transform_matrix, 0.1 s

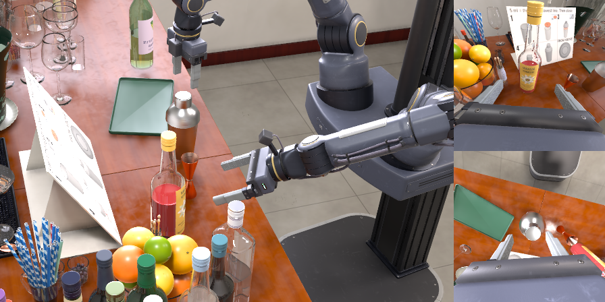R 533 -205 242, 1 0 -100, -17 99 0, 68. L 605 157 196, 71 -50 -49, -57 -82 0, 110. Base. Camera 1232 1271 1294, -39 -68 -62, -89 45 6
right matrix: -0.986 -0.167 0.005 0.533 -0.167 0.986 -0.002 -0.205 -0.005 -0.003 -1.000 0.242; gripper: 0.068
left matrix: 0.400 -0.575 0.714 0.605 -0.285 -0.818 -0.499 0.157 0.871 -0.003 -0.491 0.196; gripper: 0.110
base: 0.000 0.000 0.000

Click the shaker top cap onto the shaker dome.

right matrix: -0.986 -0.166 0.003 0.510 -0.166 0.986 -0.002 -0.224 -0.003 -0.003 -1.000 0.273
left matrix: 0.400 -0.574 0.714 0.605 -0.285 -0.819 -0.498 0.157 0.871 -0.004 -0.491 0.196
